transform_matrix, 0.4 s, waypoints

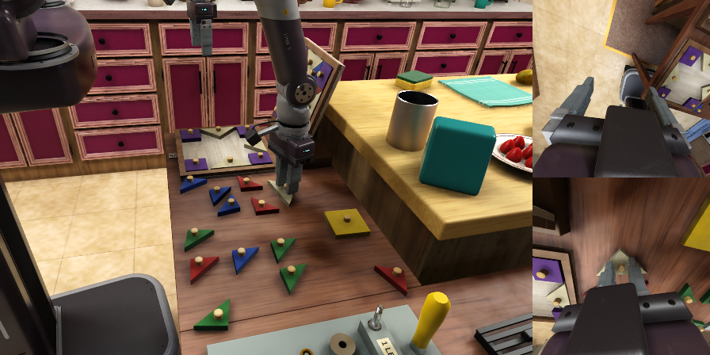R 485 -221 26, 0 0 -100, 17 -98 0, 26. L 450 283 196, 1 0 -100, 0 -100 0, 94. Base. Camera 132 -820 502, 37 74 -55, 91 -42 5
right matrix: 0.985 0.174 0.000 0.485 0.174 -0.985 -0.001 -0.221 0.000 0.001 -1.000 0.026; gripper: 0.026
left matrix: 1.000 -0.001 0.011 0.450 -0.001 -1.000 -0.002 0.283 0.011 0.002 -1.000 0.196; gripper: 0.094
base: 0.000 0.000 0.000

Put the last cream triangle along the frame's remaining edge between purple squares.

right matrix: 0.985 0.175 0.003 0.485 0.175 -0.985 -0.001 -0.221 0.003 0.001 -1.000 0.026; gripper: 0.000
left matrix: 1.000 0.000 -0.001 0.450 0.000 -1.000 0.000 0.283 -0.001 0.000 -1.000 0.196
base: 0.000 0.000 0.001
